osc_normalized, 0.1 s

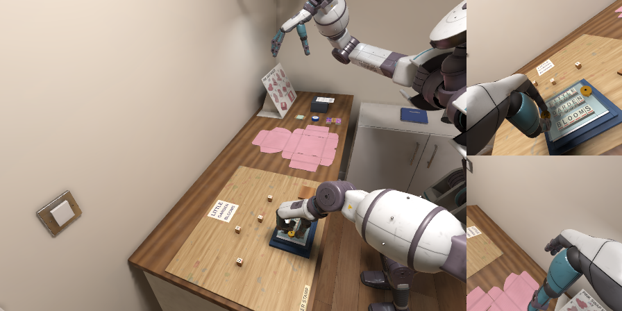R 620 -311 1375, 0 0 -100, 100 0 0, 119, tips 21 -14 152, 30 130 154, 6 130 155. L 602 336 937, 0 0 -100, -97 26 0, 8, tips 21 -38 153, 25 -77 155, 9 -55 88. Base. Camera 642 915 1644, 19 -81 -56, -98 -18 -8

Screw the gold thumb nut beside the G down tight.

[0.000, 0.000, 0.000, 0.000, 0.000, 0.000, -1.00, 0.000, 0.000, 0.000, 0.000, 0.000, 0.000, 0.000, 0.000, 0.000, 0.000, 0.000, 0.000, 0.000, 0.000, 0.000, 1.00, -0.010, -0.007, 0.004, 0.010, 0.004, 0.003, 0.000, 0.000, 0.000, 0.000, 0.000, 0.000]
